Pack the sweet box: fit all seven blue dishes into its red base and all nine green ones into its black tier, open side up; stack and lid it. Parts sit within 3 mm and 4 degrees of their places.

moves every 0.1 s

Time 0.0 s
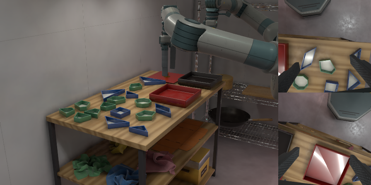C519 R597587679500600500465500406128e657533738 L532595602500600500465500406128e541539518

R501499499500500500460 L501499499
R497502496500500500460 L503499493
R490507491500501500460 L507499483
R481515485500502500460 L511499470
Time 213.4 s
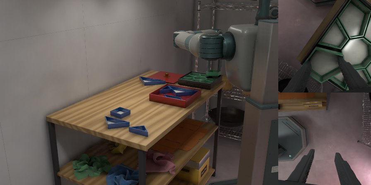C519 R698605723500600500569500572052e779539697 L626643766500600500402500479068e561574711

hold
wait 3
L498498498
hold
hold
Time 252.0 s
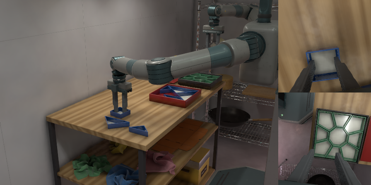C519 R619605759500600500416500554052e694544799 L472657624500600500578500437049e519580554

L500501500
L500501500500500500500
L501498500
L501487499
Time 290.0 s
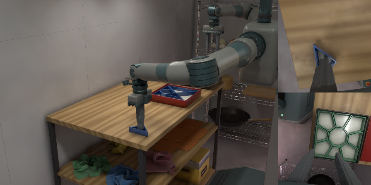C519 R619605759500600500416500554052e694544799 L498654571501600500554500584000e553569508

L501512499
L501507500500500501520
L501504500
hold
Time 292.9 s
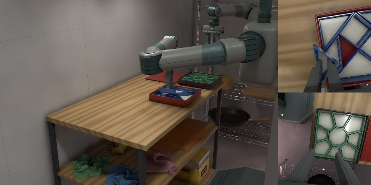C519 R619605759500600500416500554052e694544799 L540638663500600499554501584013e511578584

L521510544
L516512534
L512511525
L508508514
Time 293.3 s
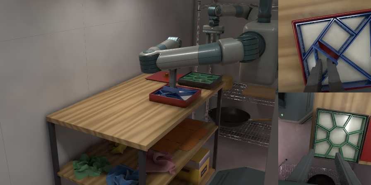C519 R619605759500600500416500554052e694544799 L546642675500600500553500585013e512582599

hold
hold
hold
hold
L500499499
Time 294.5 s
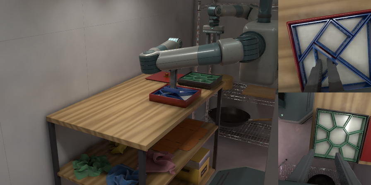C519 R619605759500600500416500554052e694544799 L547643678500600500553500584013e512582601

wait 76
L500501499
L501504498
L501511498
L501517498
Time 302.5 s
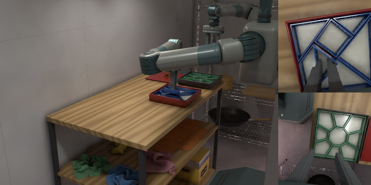C519 R619605759500600500416500554052e694544799 L547645678500600500554500584013e512583601

L500521499
L500521499500500500500
L501518499
L501514499
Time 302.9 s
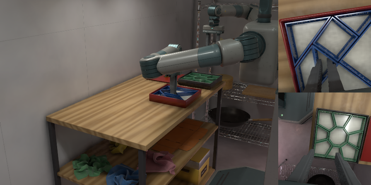C519 R619605759500600500416500554052e694544799 L547652678500600500553500584013e513588600

L501508499
L500505499
hold
R500500500500501500478 L500501499500500500494
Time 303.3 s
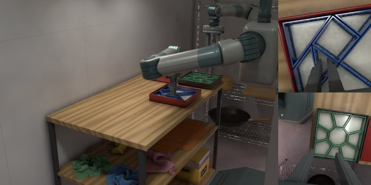C519 R619605759500600500416500554052e694544799 L547654678500600500554500584013e513589600

R500506504500505500500 L500501499500500500494
R500512509500511500500 L500499499500500500495
R500516512500517500500 L501488499
R500516513500521500500 L502475500
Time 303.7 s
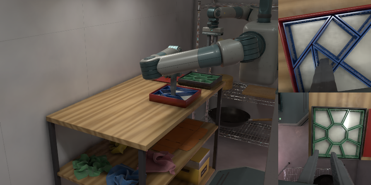C519 R619609762500600500424500565030e695546799 L547653678500600500554500584000e513589600

R500515512501524500500 L505462505
R500515511501525500500 L510456513
R499514511501525500500e504504500 L519462528e502477539
R500515511500525500500 L528473542500500500530e505482555
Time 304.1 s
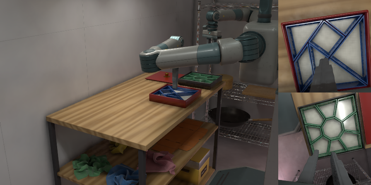C519 R619614766501600500445500584030e697548799 L551640683500600500554500584000e512582606

R500514512500525501500 L535486552
R500515511500525501500 L538494556
R500514511501525500500 L539498556
R499514510501525500500 L539499556
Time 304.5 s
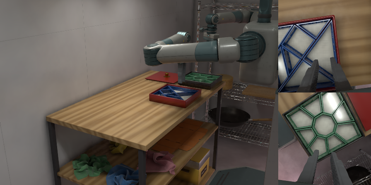C519 R619620770500600500472500596030e699551799 L563638702500600499553501584030e517580628

R499514511501525500500 L539500556
R499514511500525500500 L539500556
R500515511500525500500 L539500555
R500514511500525500500e501503500 L537500553
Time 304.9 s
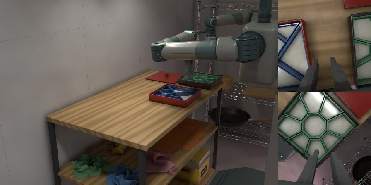C519 R619624774500600500497500600030e699553800 L575638718500600499554501584030e527580649

R500514511500525500500 L533500547
R499514511501525501500 L528499541
R500514511501525501500 L522499532
R499514510501525500500 L517499525
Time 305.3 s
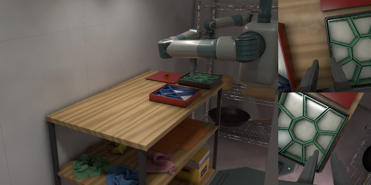C519 R619630779500600500529500596030e700554800 L585638734500600499553501585030e537579664

R499515512500525500500 L511499515
R499517513500524500500 L506499507501501500500
R500519514500518500500
R500518514
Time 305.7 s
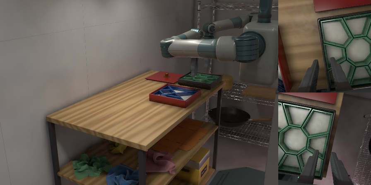C519 R618636783500600500552500585030e701557800 L587638737500600500554500584030e540579667

R500513510501505500500
hold
hold
hold
hold
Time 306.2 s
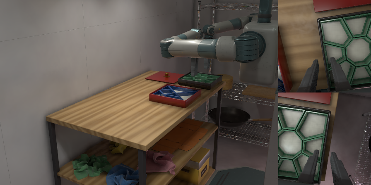C519 R618639785500600500554500584030e701558800 L587638737500600500554500584030e540579667

hold
hold
R500498498
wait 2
R500509498500499501500 L500510498
R500518498 L500519498500499500500
R501524498e497505501 L500525498
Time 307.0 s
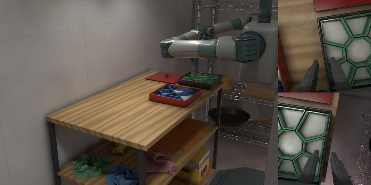C519 R618641785500600500554500584030e701559800 L588641737500600500554500584030e540580667

R500522498 L499522498
R500517499 L499517498
R500512498 L500512498
L500507499
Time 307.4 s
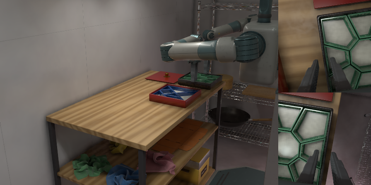C519 R618648785500600500553500585030e700560800 L587648737500600500553500584030e540584666

R500503499500500500470 L500503499501500500470
R500501499 L500502499
R500501499
hold
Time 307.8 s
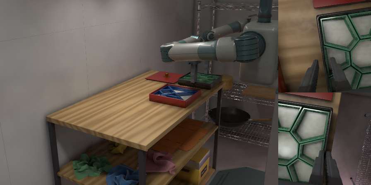C519 R618649785500600500554500584006e699561800 L587649737500600500553500584030e540585666

R500500498 L501498499
R500499498
R500497498 L501496499
R500490498 L501489499
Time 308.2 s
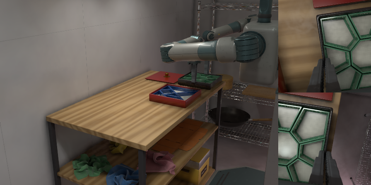C519 R618649785500600500554500584006e699561800 L587649737500600500554500584006e540585666

R500481498 L500479499
R500467498 L500466499
R499458495 L499457496
R492459484 L492459484
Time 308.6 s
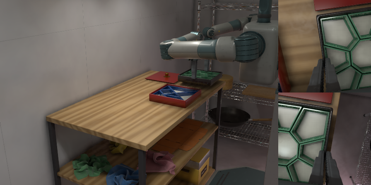C519 R618641785500600500554500584006e700559800 L587641737500600500554500584006e540580666

R483467471e478483502 L483467472
R475479460e461483502 L475480460
R471489453e454485502 L470489454
R470495451e451490501 L470495451
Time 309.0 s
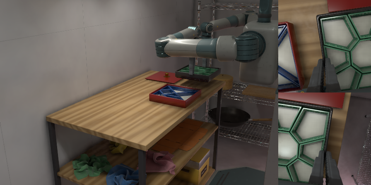C519 R611633774500600501554500584006e691553801 L580634726500600501554499584006e531576657

R470497451e448490499 L470497451
R470497451e445489496 L470497451
R470497451 L470497451
R470497450 L469498450
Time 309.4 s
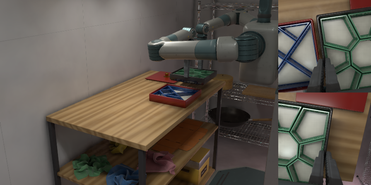C519 R600633759500600500554500584006e673550800 L570633711500600501554499584006e522577641

R470496450 L470498451
R470496450 L470498451
R470497451e442493483 L470497451
R470497451499498501500e442494479 L470498451
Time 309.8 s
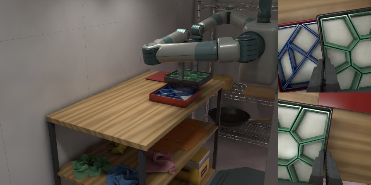C519 R590633743500600500554500584006e653547796 L559633695500600501554499584006e515577623

R470497451e443493476 L470498451
R470497450 L470498450
R470497451 L470498451
R471498451 L470498452
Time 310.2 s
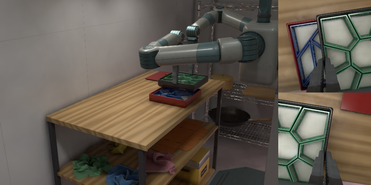C519 R579633727500600500553500585006e635545789 L549633679500600501554499584006e511577603

R472499454 L471499454
R475501459 L475501459
R479502465 L479502465
R485502473e472501478 L484503474
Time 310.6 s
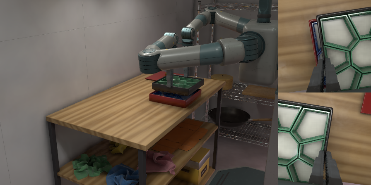C519 R570634713500600500553500585006e620546780 L539634665500600501554499584006e511578586

R490502481 L489503481
R495501489 L494501489
hold
L500498499
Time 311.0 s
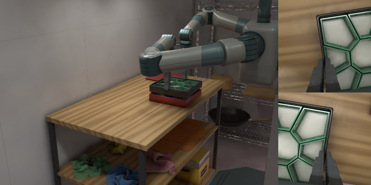C519 R567635708500600500553500585006e615546776 L536636660500600501554499584006e512578579

hold
hold
hold
R501498501 L501498501
R501499502 L500499502
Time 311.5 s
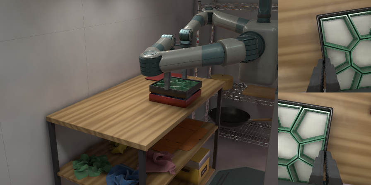C519 R567635709499600500553501585006e615546776 L536636660500600501554499584006e512579579

R501501502 L501501502
R501502501 L501502501
R502503500 L501503500
R502503500 L501503500
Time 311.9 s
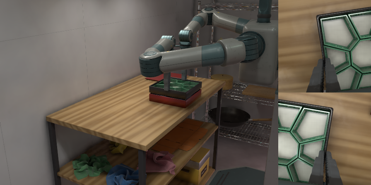C519 R567637709499600500553501585006e615547776 L536637661500600501554499584006e512579580

R502503500 L501503500
R502503500 L501503500
hold
R501500500 L501500500
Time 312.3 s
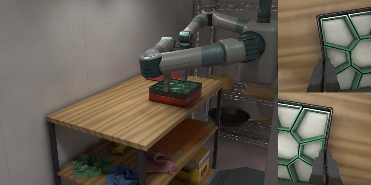C519 R567639709499600500553501585006e615548776 L536639661500600501554499584006e512580580

R501499500 L501499500
R502501500501500500520 L502501500500499500520
R502500500 L502500500
R502499500
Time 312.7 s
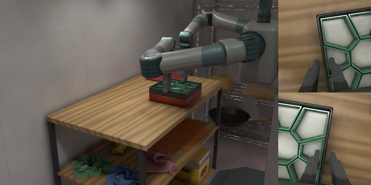C519 R567639709499600500554500584026e614548776 L536639661500600501553499585026e512581580

R501498500 L501498500
R501495500 L501495500
R501486500 L501486500
R500477503 L501476499
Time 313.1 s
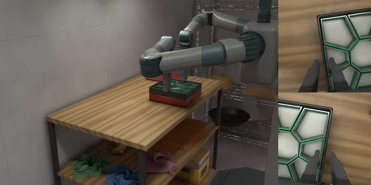C519 R567637709499600501553500585026e615548776 L536637661500600501553499585026e512580580

R497477517 L501465492e499479497
R493483535499500500538 L500459484e500473487
R490492552 L499457472e503474475
R487498561e522506516 L499458462e506476464
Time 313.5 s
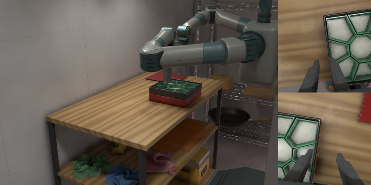C519 R565631718499600500553500585061e621545780 L536626657500600501553499585026e512572576

R486503565e527508520 L498462453499500500500
R485504566 L498465448
R486506567 L498469447
R486506567 L498472451
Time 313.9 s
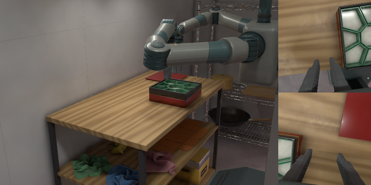C519 R559633742500600499553501585064e630548786 L534613638500600501553499585026e516566560

R486507567501500500500 L498476457
R486507567 L499479462
R485507567 L499483469
R485506566 L500487476
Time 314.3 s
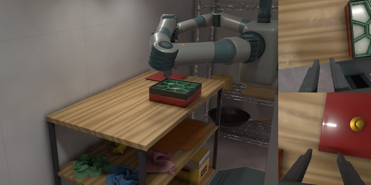C519 R554636765500600499553500585064e634552790 L533607626500600501553499585026e522563546

R486506564 L500491485
R487505562
R489505555
R490504548
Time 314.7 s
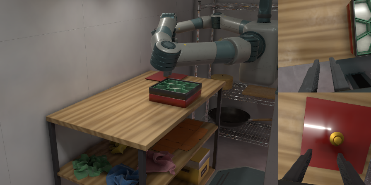C519 R550638785501600499553501585064e635556790 L533605624500600500553500585026e523562543

R492503538
R493502529
R496501518
hold
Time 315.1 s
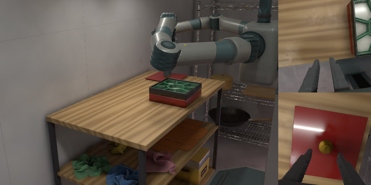C519 R548639794500600499553500585064e633558789 L533605624500600500553500585026e523562543

hold
hold
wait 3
R502499500 L502499501
hold
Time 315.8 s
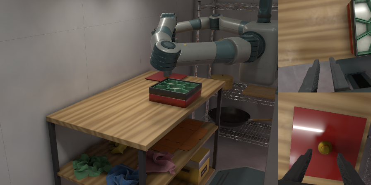C519 R548639794500600500553500585064e632558789 L533605624500600500553500585026e523562543

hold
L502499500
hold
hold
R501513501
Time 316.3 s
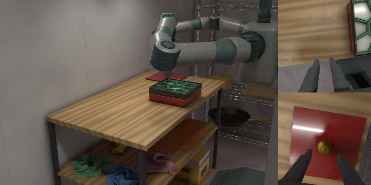C519 R548639795500600500553500585064e633558790 L533605624500600500553500585026e523562543

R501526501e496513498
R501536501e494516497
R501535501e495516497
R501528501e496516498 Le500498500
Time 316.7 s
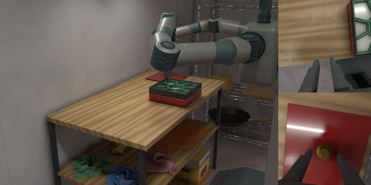C519 R548650795500600500553500585064e631562789 L533605624500600500553500585026e523563543

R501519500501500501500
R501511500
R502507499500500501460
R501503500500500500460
